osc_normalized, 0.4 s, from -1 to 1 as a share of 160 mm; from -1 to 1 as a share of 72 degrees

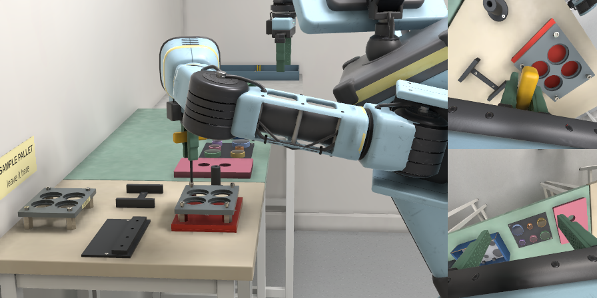R 375 -398 247, 0 0 -100, 0 100 0, 110. L 512 42 119, 0 0 -100, -63 78 -1, 15. Base. Camera 127 1398 511, 22 -94 -26, -98 -22 -2

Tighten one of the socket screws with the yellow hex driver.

[0.000, 0.000, 0.000, 0.000, 0.000, 0.000, -1.00, -0.001, 0.000, -0.030, -0.002, 0.002, -0.437, 0.99, 0.000, 0.000, 0.000]
